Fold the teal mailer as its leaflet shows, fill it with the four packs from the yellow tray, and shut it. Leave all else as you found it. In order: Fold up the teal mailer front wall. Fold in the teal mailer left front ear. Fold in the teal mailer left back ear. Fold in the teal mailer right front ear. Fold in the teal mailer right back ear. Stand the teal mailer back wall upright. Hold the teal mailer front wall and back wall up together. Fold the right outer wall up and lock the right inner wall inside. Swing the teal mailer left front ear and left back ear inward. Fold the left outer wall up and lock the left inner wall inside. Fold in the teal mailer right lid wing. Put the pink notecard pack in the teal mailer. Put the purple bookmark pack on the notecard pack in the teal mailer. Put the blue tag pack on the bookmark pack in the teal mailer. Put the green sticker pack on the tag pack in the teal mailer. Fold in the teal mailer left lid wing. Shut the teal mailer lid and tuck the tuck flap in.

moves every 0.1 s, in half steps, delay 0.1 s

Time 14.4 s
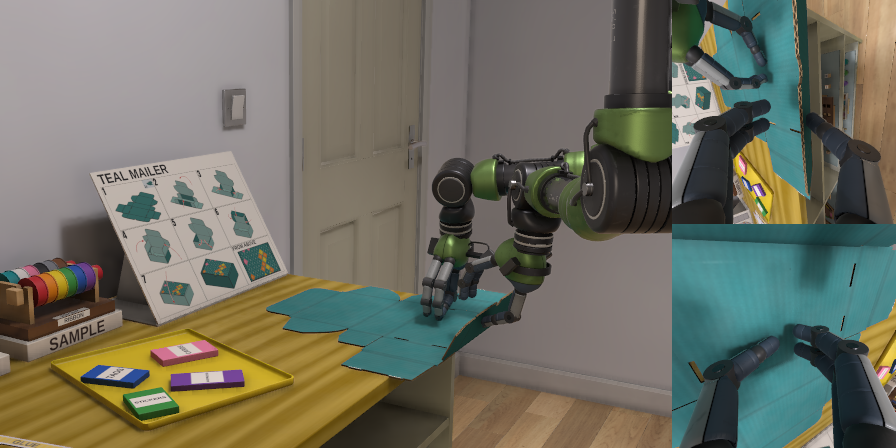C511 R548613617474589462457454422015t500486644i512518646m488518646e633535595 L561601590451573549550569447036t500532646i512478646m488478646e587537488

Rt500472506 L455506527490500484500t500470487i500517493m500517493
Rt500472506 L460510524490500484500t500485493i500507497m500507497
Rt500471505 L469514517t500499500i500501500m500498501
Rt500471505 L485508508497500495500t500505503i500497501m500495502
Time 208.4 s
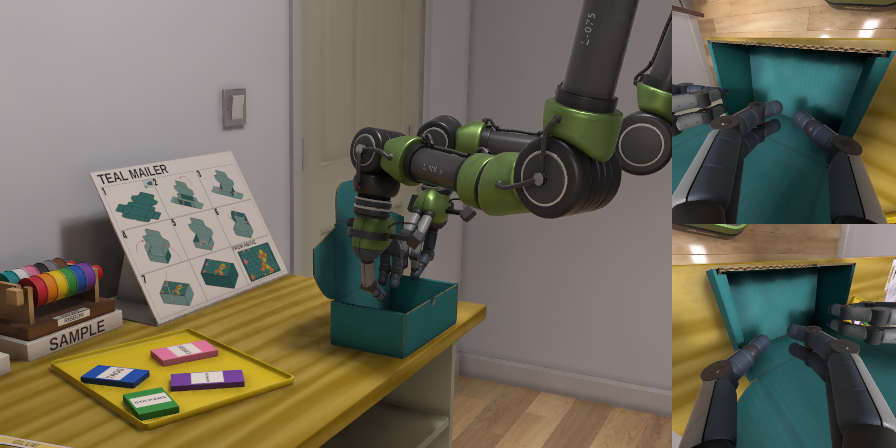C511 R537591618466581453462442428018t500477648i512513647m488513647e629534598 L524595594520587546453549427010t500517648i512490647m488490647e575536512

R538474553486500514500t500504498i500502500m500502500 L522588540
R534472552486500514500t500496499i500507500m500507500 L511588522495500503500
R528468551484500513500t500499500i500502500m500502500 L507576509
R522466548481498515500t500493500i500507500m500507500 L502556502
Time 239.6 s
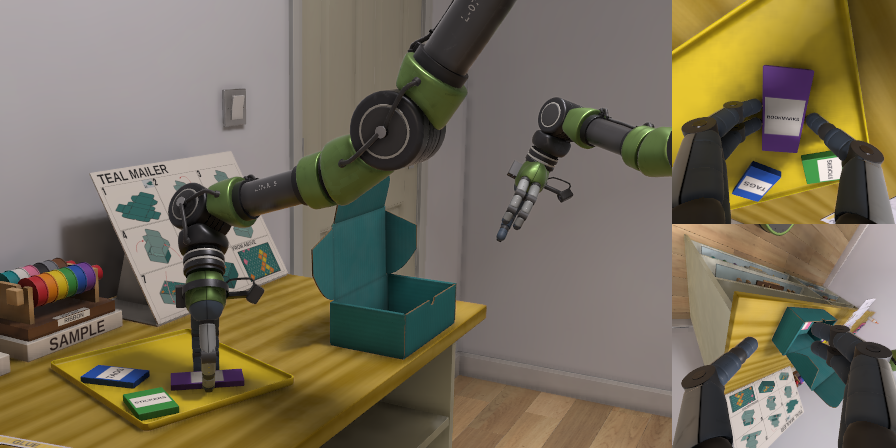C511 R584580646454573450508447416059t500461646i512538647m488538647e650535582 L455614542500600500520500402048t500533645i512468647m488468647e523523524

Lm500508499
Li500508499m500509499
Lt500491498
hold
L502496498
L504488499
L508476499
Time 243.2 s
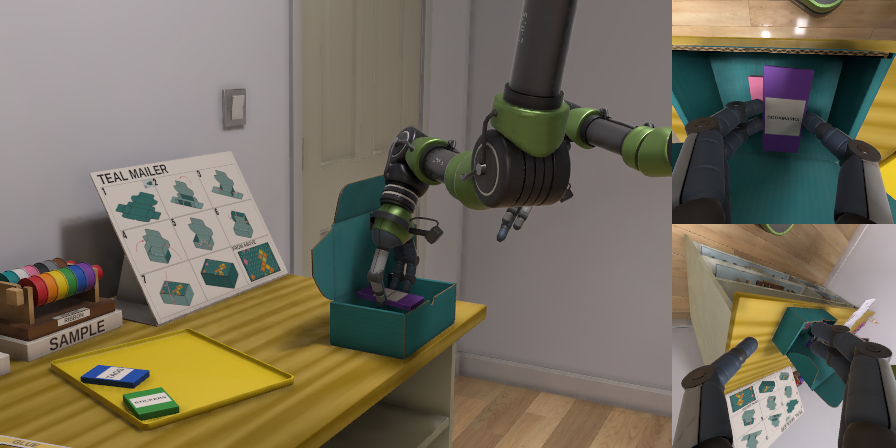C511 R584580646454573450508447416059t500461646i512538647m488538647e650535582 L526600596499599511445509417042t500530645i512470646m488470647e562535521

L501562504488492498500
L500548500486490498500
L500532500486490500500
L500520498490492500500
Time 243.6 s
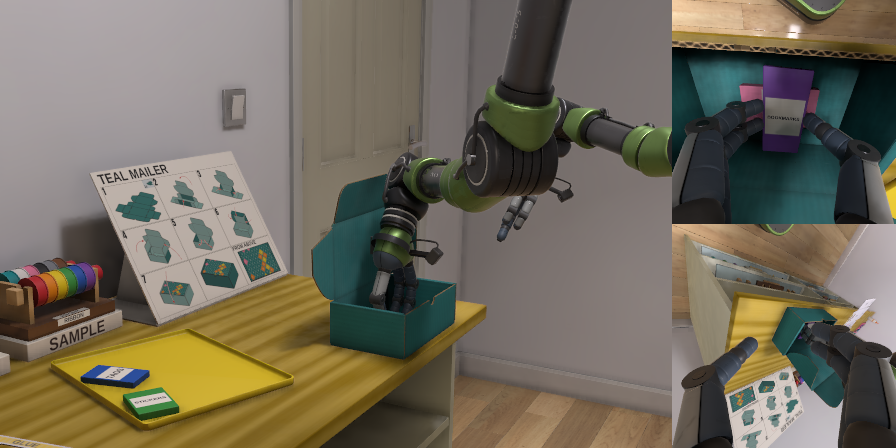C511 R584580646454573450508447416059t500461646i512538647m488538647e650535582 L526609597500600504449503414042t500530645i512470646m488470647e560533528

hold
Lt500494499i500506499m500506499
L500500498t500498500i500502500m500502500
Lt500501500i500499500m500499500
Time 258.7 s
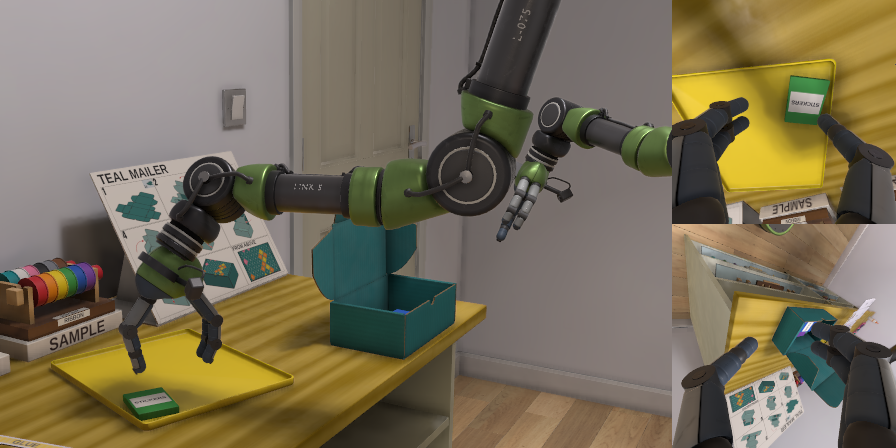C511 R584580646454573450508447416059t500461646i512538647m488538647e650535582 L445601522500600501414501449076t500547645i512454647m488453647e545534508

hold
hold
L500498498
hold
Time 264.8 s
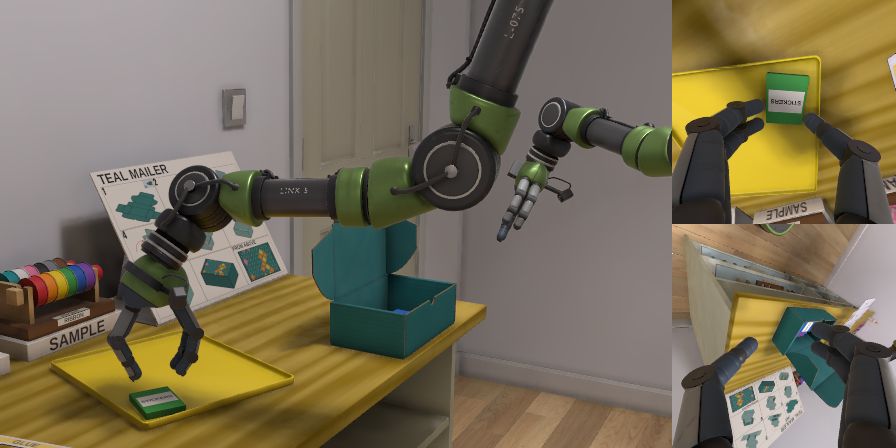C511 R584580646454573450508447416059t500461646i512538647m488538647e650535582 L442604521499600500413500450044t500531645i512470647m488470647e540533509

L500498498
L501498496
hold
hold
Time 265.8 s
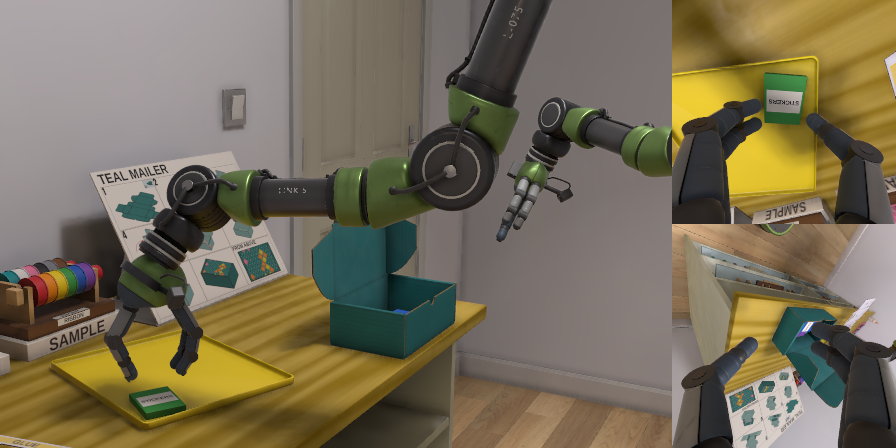C511 R584580646454573450508447416059t500461646i512538647m488538647e650535582 L441603521500600500413500450050t500534645i512467646m488467647e540533508

L499496496t500504500i500496500
L499496496t500505500i500494500m500495500
L499494496i500496500
L499494496t500506500i500494500m500494500
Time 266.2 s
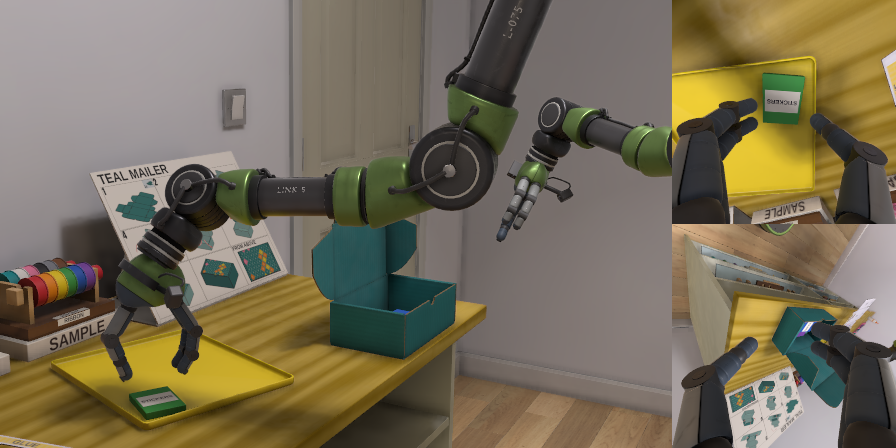C511 R584580646454573450508447416059t500461646i512538647m488538647e650535582 L441603520500600500413500450060t500539645i512462646m488462647e539533508

L499494496t500504500i500496500m500496500
L499496496t500507500i500493500m500493500
L499496496t500505500i500495500
hold
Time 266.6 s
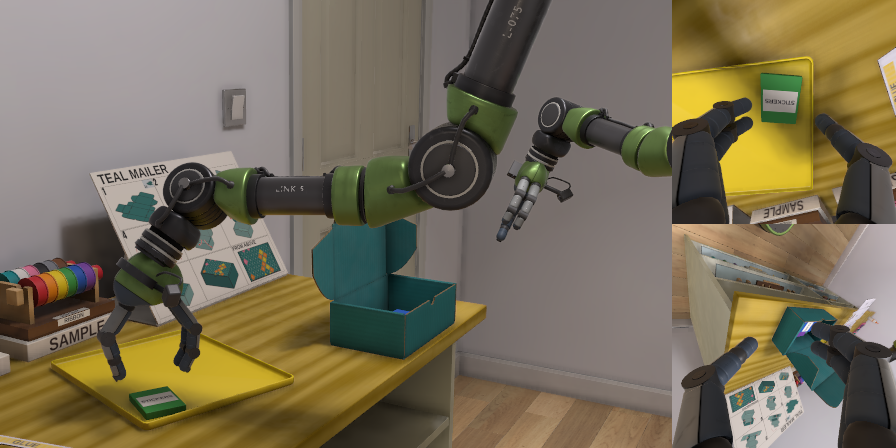C511 R584580646454573450508447416059t500461646i512538647m488538647e650535582 L440602520499600500413500450072t500545645i512456647m488456647e539533508

L501496496
hold
hold
hold
hold
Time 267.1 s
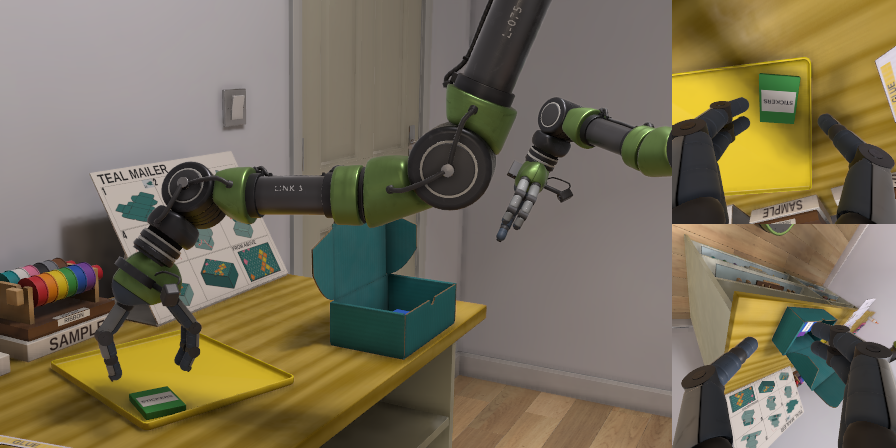C511 R584580646454573450508447416059t500461646i512538647m488538647e650535582 L440602519500600500413500450076t500547645i512454647m488454647e539533508

hold
L507512507497500504500t500498500i500501500m500501500
L510526516495498507500t500494500i500504500m500504500
L514540525492496513500t500498500i500501500m500501500
L515544529491496515500t500495500i500505500m500505500
L512542522t500501500i500501500m500501500
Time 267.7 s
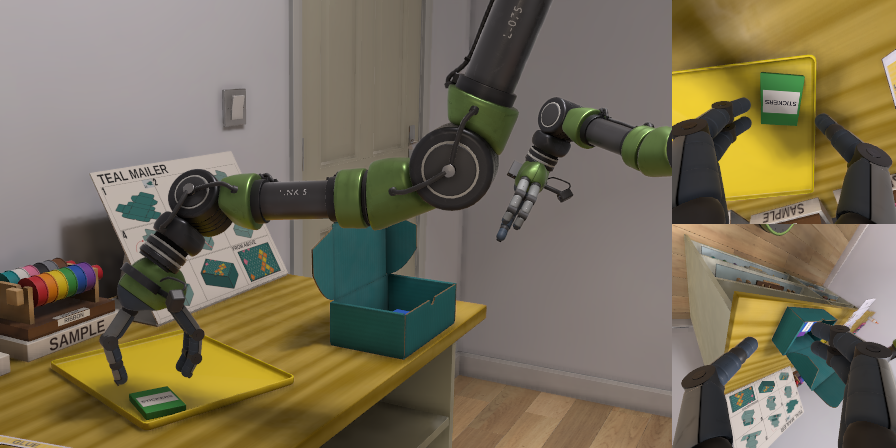C511 R584580646454573450508447416059t500461646i512538647m488538647e650535582 L441606521497600498414496450071t500544645i512456647m488456647e540533509

L508536513497498508500t500501500
L503528505
L502522500
hold
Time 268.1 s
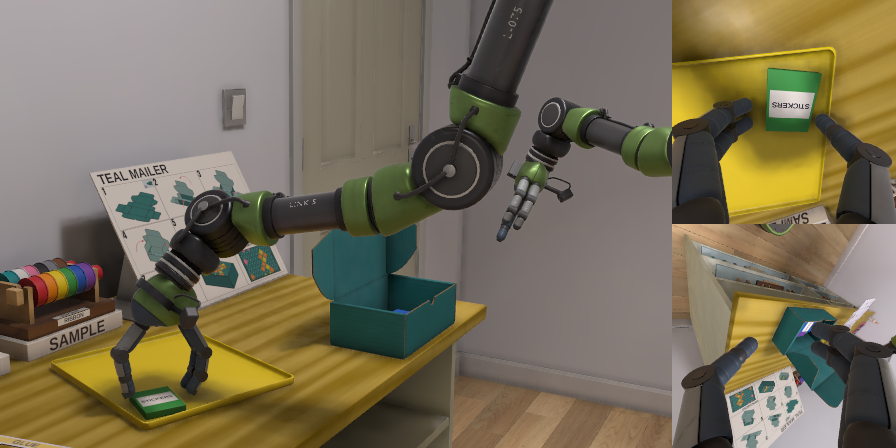C511 R584580646454573450508447416059t500461646i512538647m488538647e650535582 L442612524492599495415490448069t500544645i512457647m488457647e540533510

L504506501t500497500i500503500m500503500
Lt500496500
L506506501t500493499i500506500m500506500
L504504501500500502500t500490499i500508500m500508500
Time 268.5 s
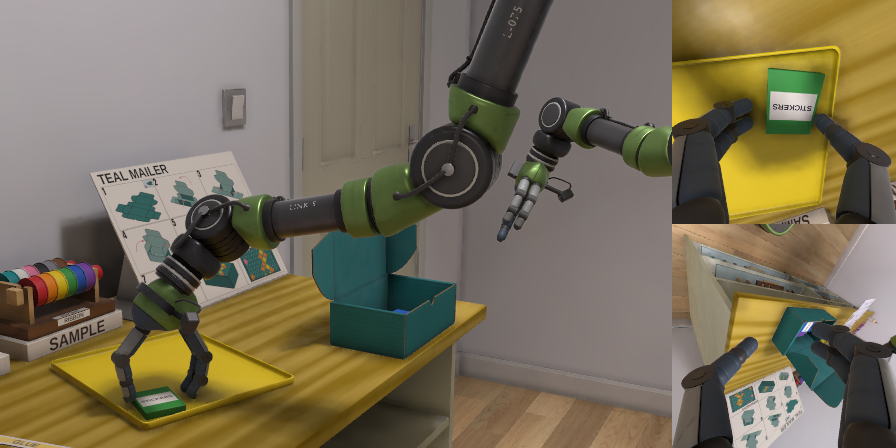C511 R584580646454573450508447416059t500461646i512538647m488538647e650535582 L442613524491599495415490449066t500542645i512459646m488458646e540533510

L504504501t500499500i500501500m500501500
L504504499t500504501
Lm500498501
L501500496500500500500i500497501m500498501
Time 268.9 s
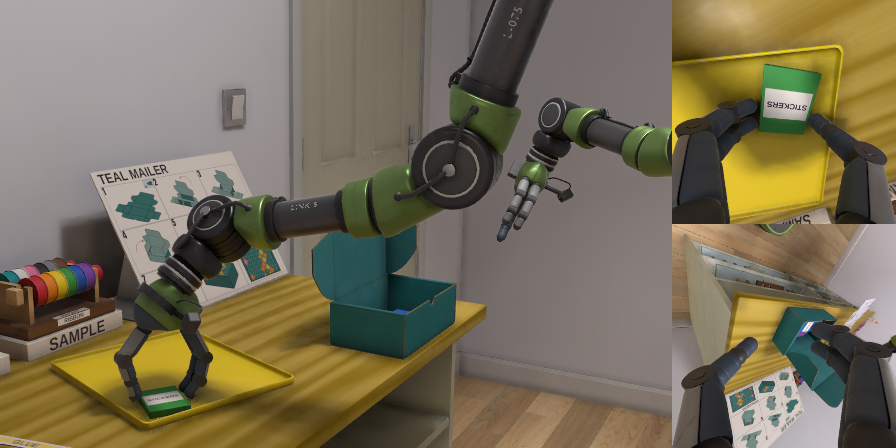C511 R584580646454573450508447416059t500461646i512538647m488538647e650535582 L442613525491599495415490449059t500538645i512462646m488462646e540533510

L495496493501500496500t500501500m500497501
L491500490506500489500
L491504490509500481500
L493506493
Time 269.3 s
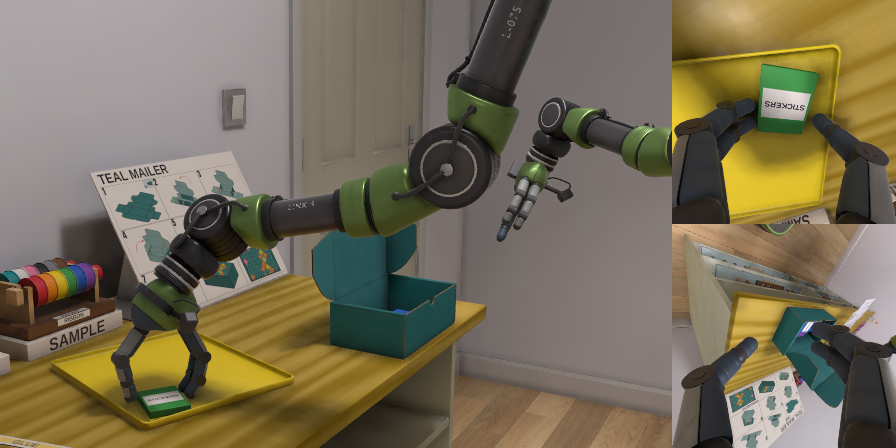C511 R584580646454573450508447416059t500461646i512538647m488538647e650535582 L442613524493600496415492449064t500541646i512460647m488460647e539533510

L497502495506500491500i500501500
hold
Lt500498500i500503500m500503500
Lt500497500m500502500
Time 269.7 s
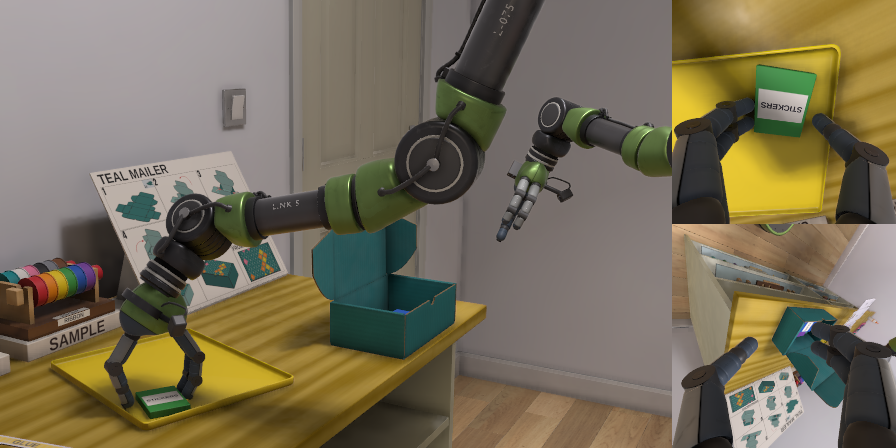C511 R584580646454573450508447416059t500461646i512538647m488538647e650535582 L441614524500600500414500448064t500541646i512460647m488459647e535531510

Lt500493499i500505499m500505499
Lt500489498i500508499m500508499
Lt500499500i500503500m500504500
hold
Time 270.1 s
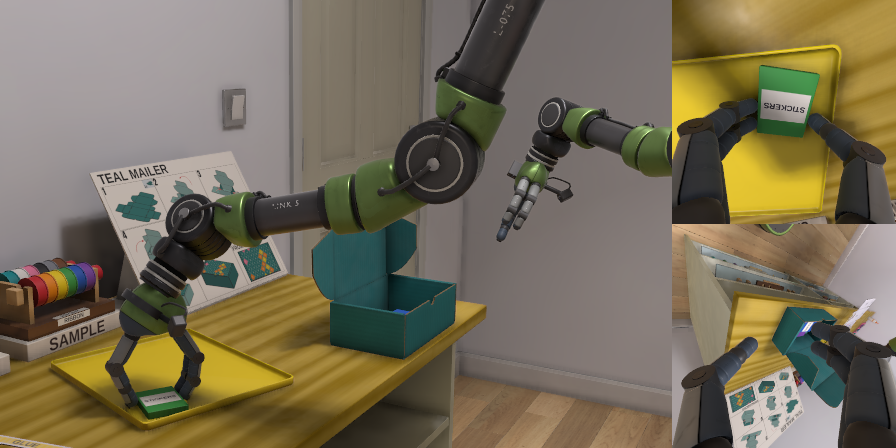C511 R584580646454573450508447416059t500461646i512538647m488538647e650535582 L441614524500600500414500448054t500535645i512464646m488463646e535531510

Lt500499500m500501500
Lt500493499i500503500m500503500
Lt500489498i500507499m500506499
Lt500489498i500508499m500507499
Li500509499m500508499
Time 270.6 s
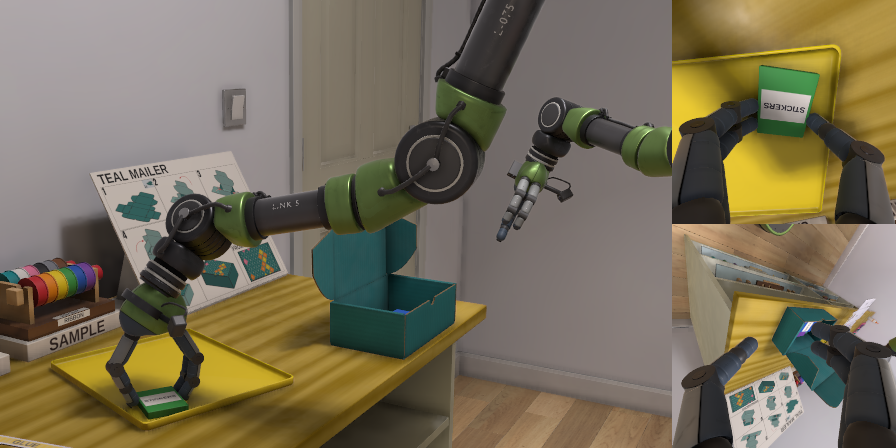C511 R584580646454573450508447416059t500461646i512538647m488538647e650535582 L441614523500600500414500448052t500533645i512465647m488464647e535531510

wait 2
L503488496m500508499
L505478495
L508460489
L510448488
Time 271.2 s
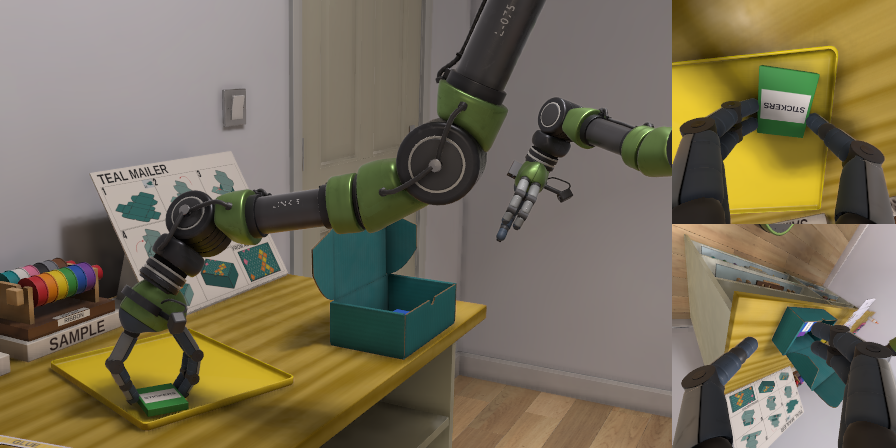C511 R584580646454573450508447416059t500461646i512538647m488538647e650535582 L441612523500600500414500448052t500533645i512465647m488464647e536531510

L510446488
L508454489
L505470493
hold
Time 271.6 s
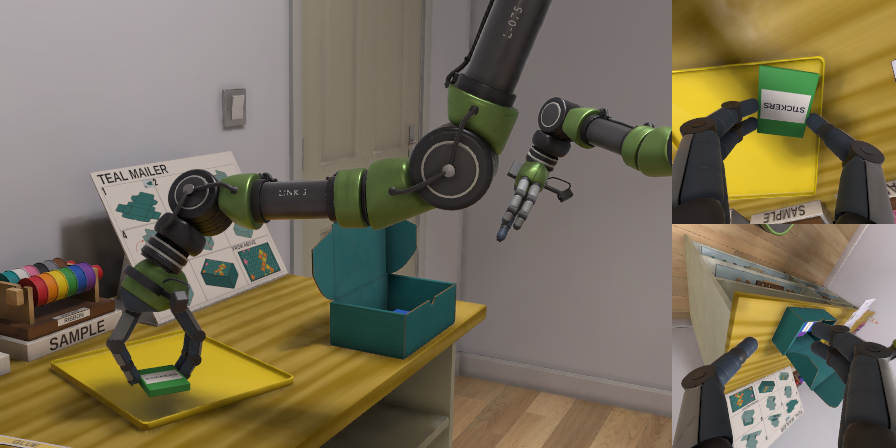C511 R584580646454573450508447416059t500461646i512538647m488538647e650535582 L442604521500600500414500448052t500533645i512465647m488464647e539533509

hold
hold
hold
L519494507502496500500
L542490517502492500500
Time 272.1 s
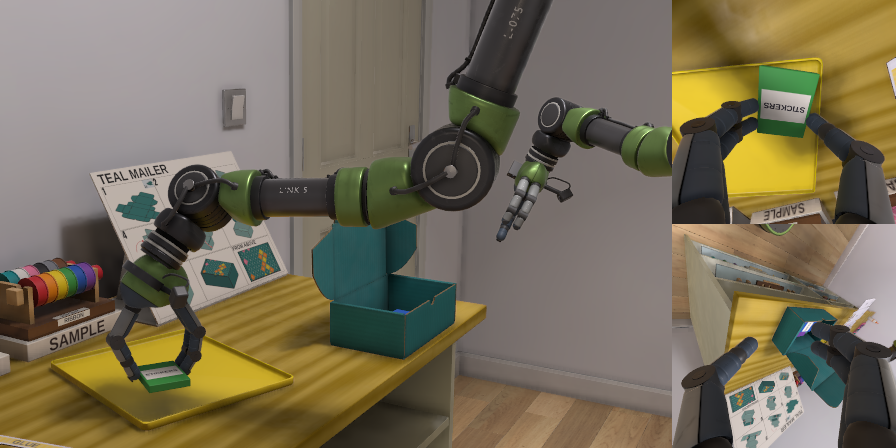C511 R584580646454573450508447416059t500461646i512538647m488538647e650535582 L442604521500600500414500448052t500533645i512465647m488464647e540533509

L579482536504482501500
L609476553506476501500
L635470565508470501500
L649466569508466501500
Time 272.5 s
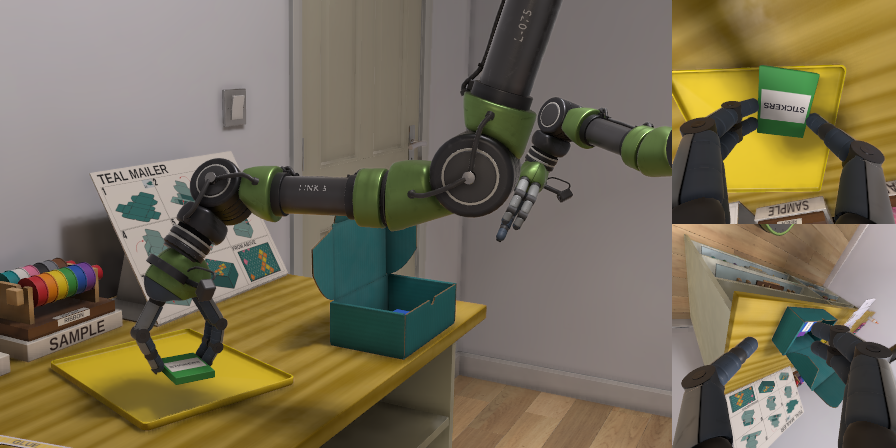C511 R584580646454573450508447416059t500461646i512538647m488538647e650535582 L452601526500600502419501442052t500533645i512465647m488464647e548535508

L656466573510464502500
L656464573510464502500
L656466575510464502500
L656466575508464499500
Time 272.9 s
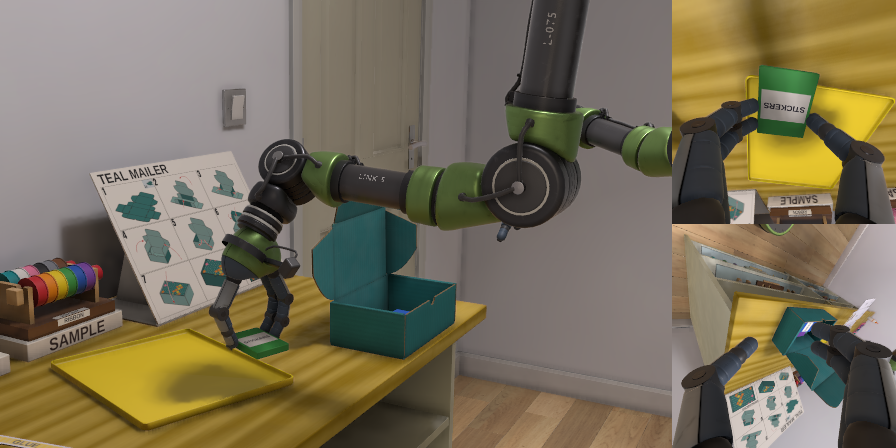C511 R584580646454573450508447416059t500461646i512538647m488538647e650535582 L475596538497600506431502428052t500533645i512465647m488464647e564537504

L651470580510468500500
L641472588512474498500
L624480608514484498500
L607488625515494496500
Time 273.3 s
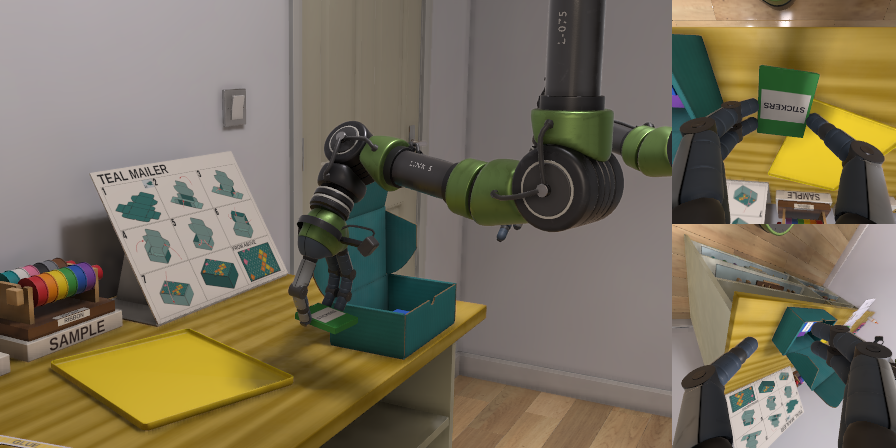C511 R584580646454573450508447416059t500461646i512538647m488538647e650535582 L499591551494599511445506417052t500533645i512465647m488464647e572537497

L590496643513500496500
L580500651511504496500
L572506652
L567514643499502496500
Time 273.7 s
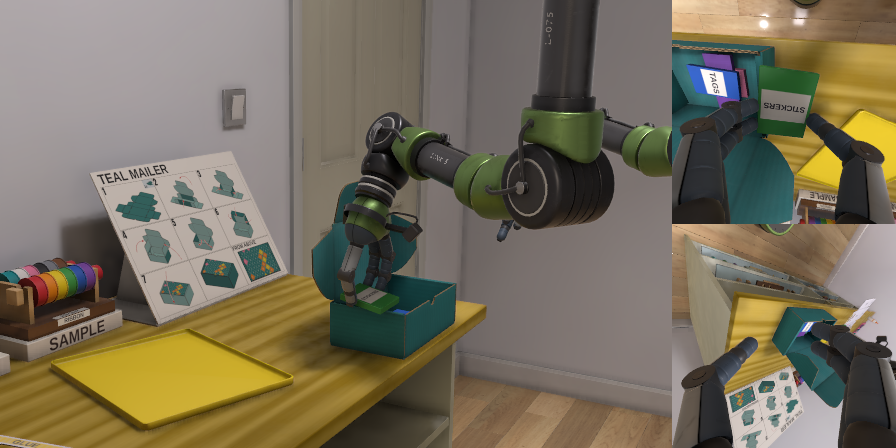C511 R584580646454573450508447416059t500461646i512538647m488538647e650535582 L514590572494598517447512416052t500533645i512465647m488464647e568537502

L555530623490500498500
L542546598486500500500
L528558565488500502500
L516562537490500500500
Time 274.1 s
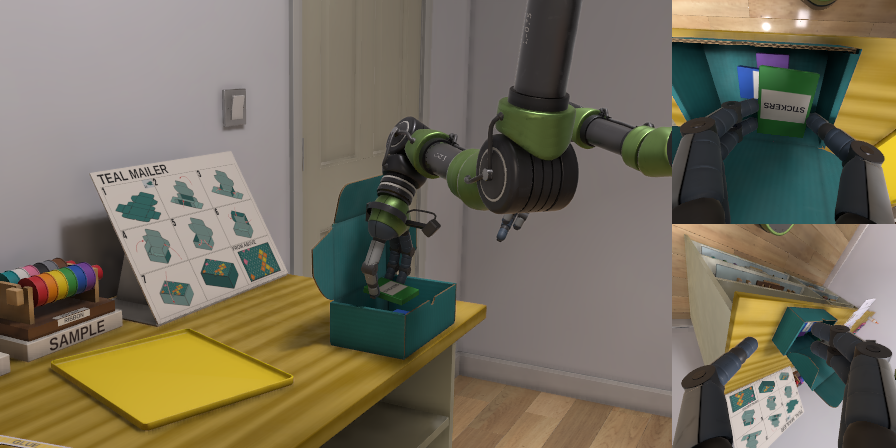C511 R584580646454573450508447416059t500461646i512538647m488538647e650535582 L523594593495599514447509416052t500533645i512465647m488464647e562536518

L508556515492498499500
L503544505492494499500
L500530500492494499500
L500518500490492498500
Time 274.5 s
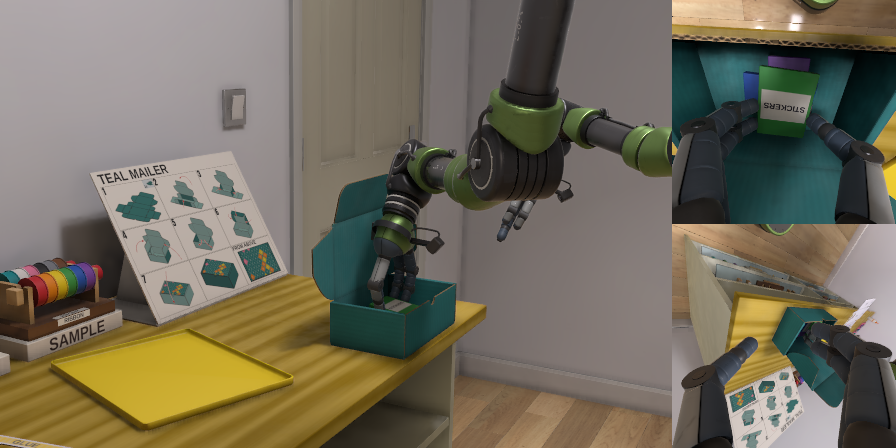C511 R584580646454573450508447416059t500461646i512538647m488538647e650535582 L525604598495600508448504415052t500533645i512465647m488464647e561534526

hold
L500504500494496499500t500493499i500506499m500506499
Lt500498500i500502500m500502500
Lt500501500i500499500m500499500
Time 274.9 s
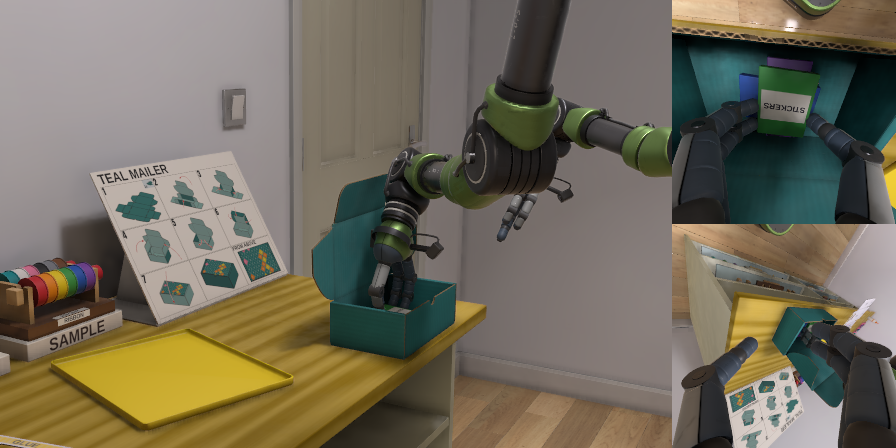C511 R584580646454573450508447416059t500461646i512538647m488538647e650535582 L525606598496600503451500413052t500533645i512465647m488464647e560533530

Lt500501500
Li500499500m500499500
hold
hold
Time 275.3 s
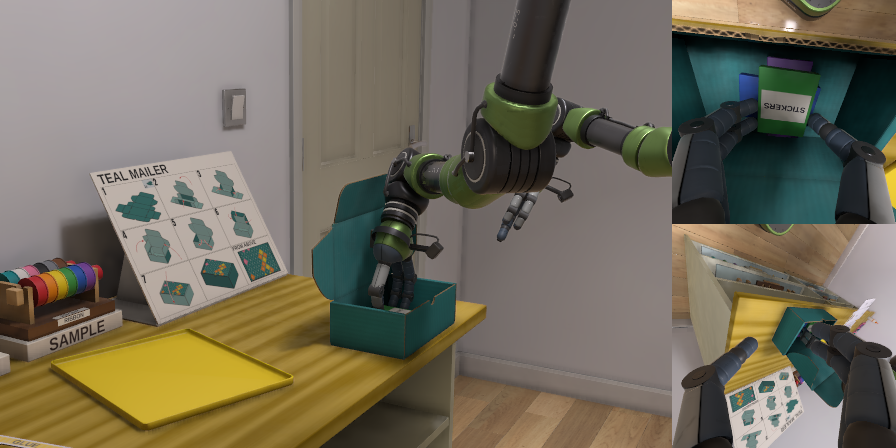C511 R584580646454573450508447416059t500461646i512538647m488538647e650535582 L525606598496600502451500413055t500535645i512464647m488463647e559532531

hold
hold
L501500496
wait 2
Lt500503500i500496501m500497500
L500500498502500500500t500504499i500494500m500496500
L501500496504502501500t500507500i500492500m500495500
L501496496506504501500m500498500
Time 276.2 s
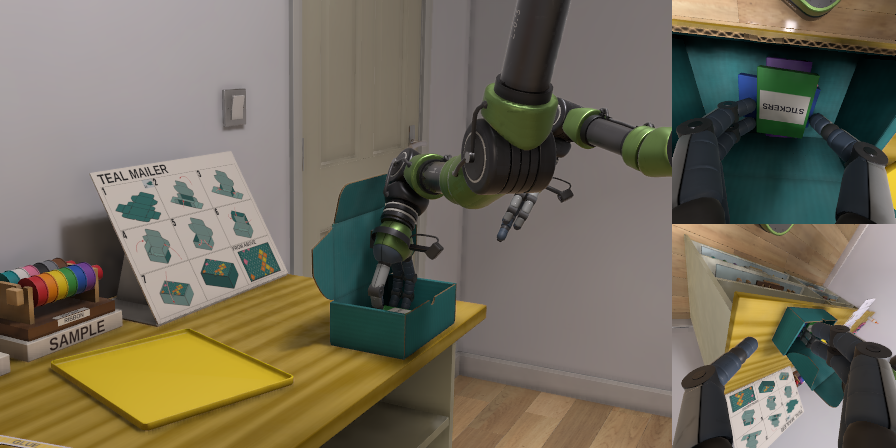C511 R584580646454573450508447416059t500461646i512538647m488538647e650535582 L525606598496600503451500413061t500538645i512460647m488460647e560533530

R495500491502498500500 L501488496508506501500t500506501i500492500m500496500
R488504484506496499500t500504500i500496500m500496500 L503476496508506501500m500497500
R478508472511494498500t500504499i500497500m500497500 L503456492508508501500i500499500
R471510465512494498500t500513498i500491499m500491499 L503438482510510502500i500502500
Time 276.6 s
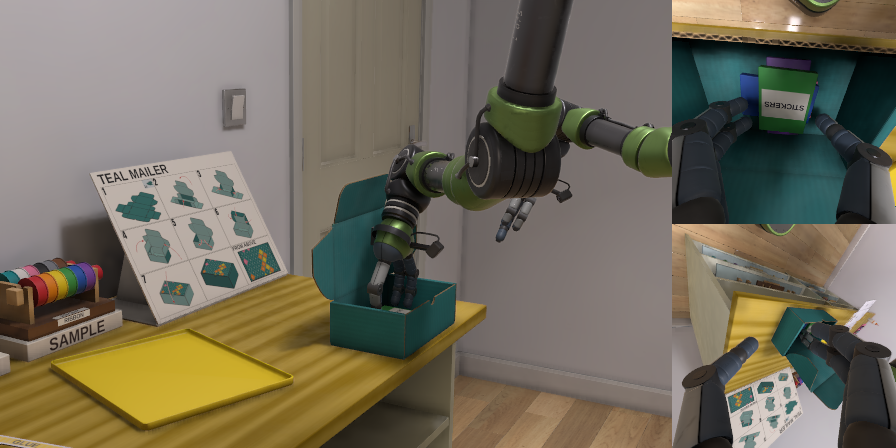C511 R583581645454574451509448415056t500463646i512536647m488536647e650535581 L525604598495600507448503414073t500545646i512452647m488456647e560534527

R466512460514494498500t500505500i500495500m500495500 L498426465516518503500i500503500
R464512460517492497500t500503500i500497500m500497500 L491422442524524504500
R464512460517492497500t500511497i500490498m500490498 L475426417533524497500
R464512458517492497500t500505500i500495500m500495500 L460432400542520489500t500502500i500500499m500499500
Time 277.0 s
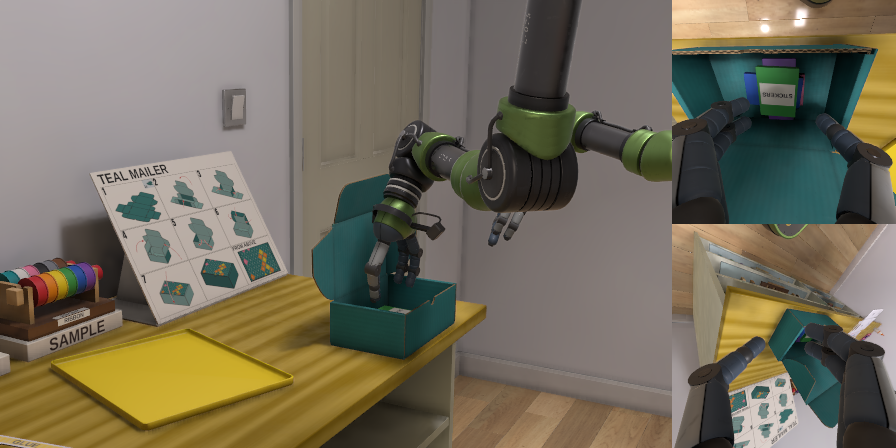C511 R578583639458579455511455411043t500471645i512531646m488530646e651536577 L525593592495598517440511421073t500545646i512455647m488456647e563536517

R463510457516492499500i500496501m500496501 L444440387550512478500
R462510459516492499500t500500501i500500501m500499501 L434446384556504469500t500501500i500499500
R462512459516492499500t500511497i500491498m500491498 L430450387559500465500
R464512462517492497500t500504501i500495500m500495500 L428450397561498462500
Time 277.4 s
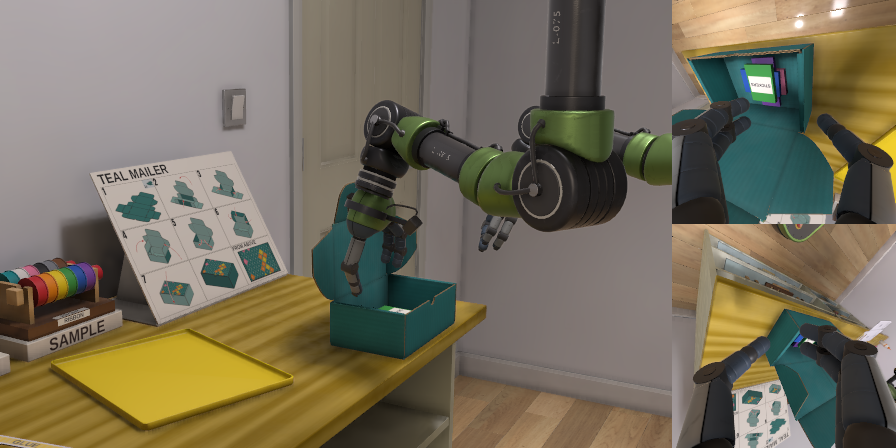C511 R572585633461583461515463408031t500476645i512525647m488524647e652536573 L516584575510590543439539431075t500546646i512454646m488455647e571537496

R464512462515492496500t500502501i500496500m500496500 L426450423561498460500
R464510462514492498500t500501502i500497501m500497501 L423450449562498456500
R464510463514490498500t500503500i500496500m500496500 L423452477559498453500
R464510462516490499500t500505500i500496500m500496500 L426456494555498452500
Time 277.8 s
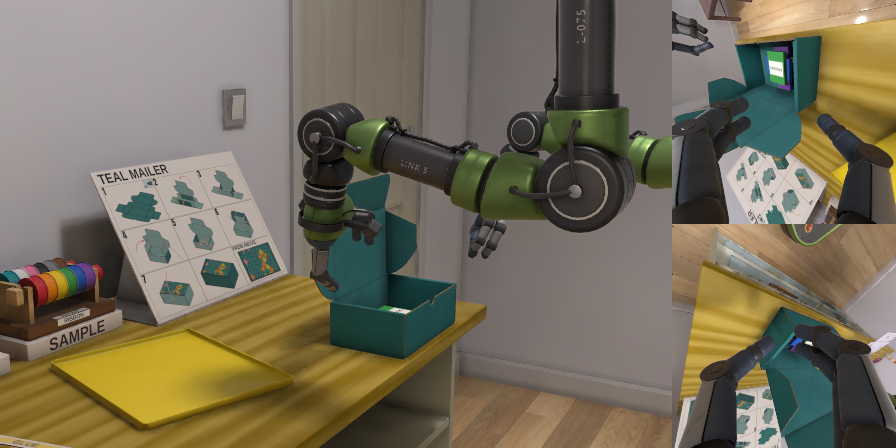C511 R566587627464587466518471406020t500482645i512519646m488518646e652537570 L505576564528566570453573450075t500546646i512454647m488455647e576537497

R462508461517492497500t500505500i500496500m500495500 L439462500543500459500
R462508459517490497500t500505500i500496500m500496500 L455470501532500469500
R461508457523484498500i500496500m500495500 L476480500519500481500
R461508453531474497500i500496500
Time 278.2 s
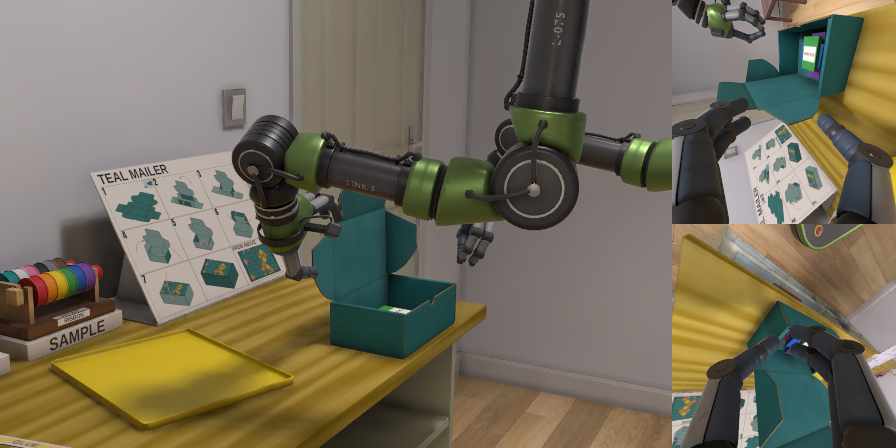C511 R560589621467590472523479405009t500488645i512514646m488513646e652537568 L495570565540540582471591469075t500546646i512454647m488455647e563537503

R458508446543460497500t500504498i500497499m500497499
R453508441554448495500t500512495i500492497m500492497
R449510443558440493500t500502500i500499500m500498500
R443514452558440491500t500505498i500495498m500495498
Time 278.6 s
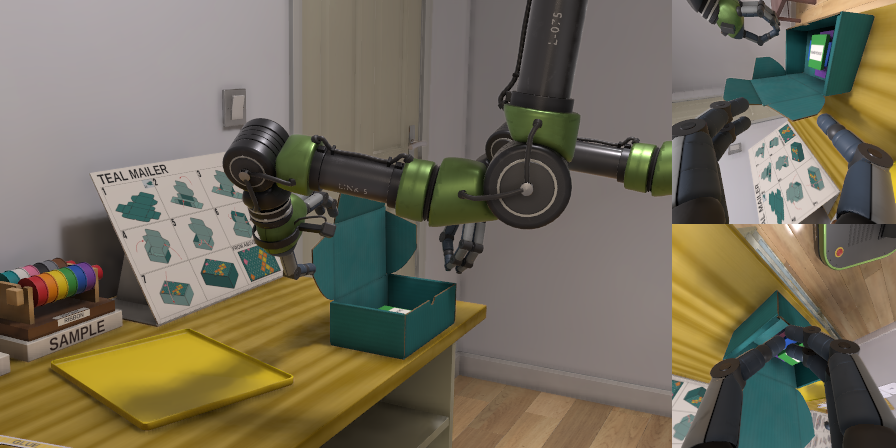C511 R553590613474596488544501410000t500495643i512508645m488507645e653537566 L495569565541537584474592472075t500546646i512454647m488455647e561537503

R431522474550446492500t500493503i500502502m500503502
R423532499540456490500t500494502
R430544519530470489500
R445556527524482490500t500498501
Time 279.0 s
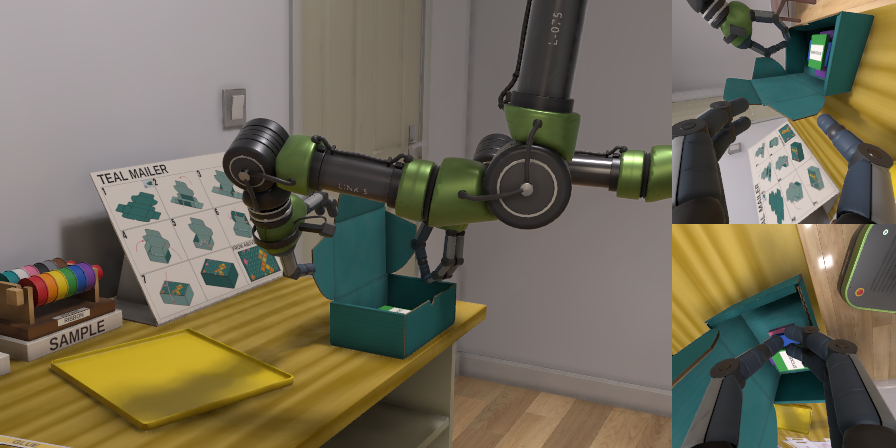C511 R542595610480598508568520429002t500490645i512509646m488509647e649537566 L495569565541537584474592472075t500546646i512454647m488455647e561537503

R466568531520492489500
R485574528518498491500
R496568524515502492500
R501556518513502494500
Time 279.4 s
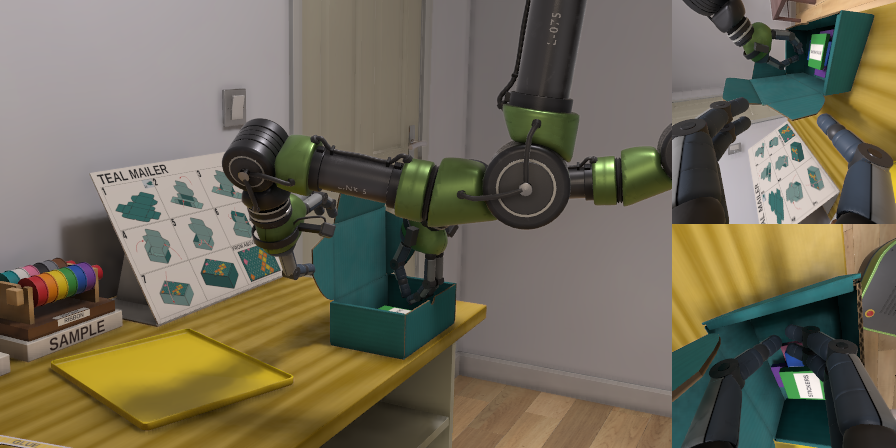C511 R536606615485597518573523435004t500489646i512510647m488510647e638535569 L494569565541537584474592472075t500546646i512454647m488455647e561537503

R502534511
R501516506
hold
hold
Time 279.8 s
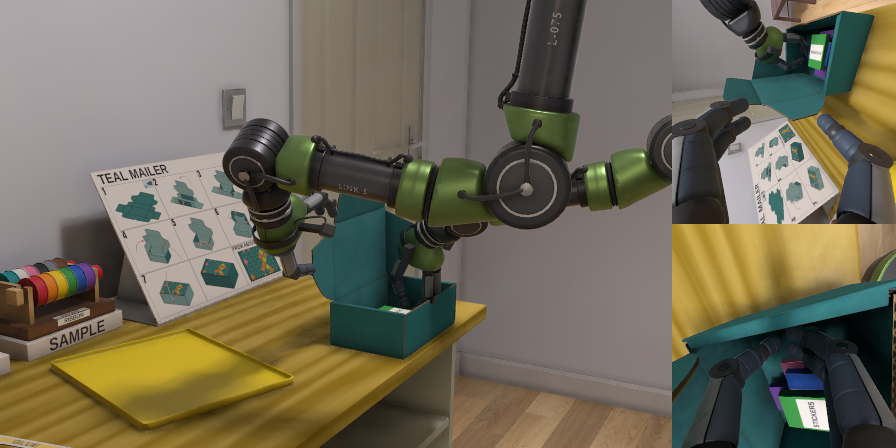C511 R536611617487597523573524436004t500489646i512510647m488510647e634533570 L495569565541537584474592472075t500546646i512454647m488455647e561537503

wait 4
R504500501 L504498501
hold
L506498501
R504498499
L504498501
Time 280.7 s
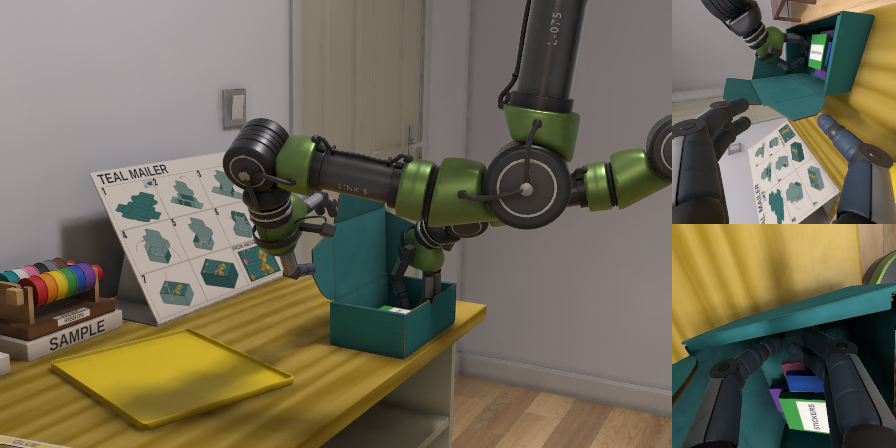C511 R536612617488597523573525436004t500489646i512510647m488510647e634533570 L495569565541537584474592472075t500546646i512454647m488455647e561537503

hold
hold
R502506500 L495498505501498494500t500498500i500502500m500502500
R502516502 L486498510502494486500t500499500i500501500m500501500
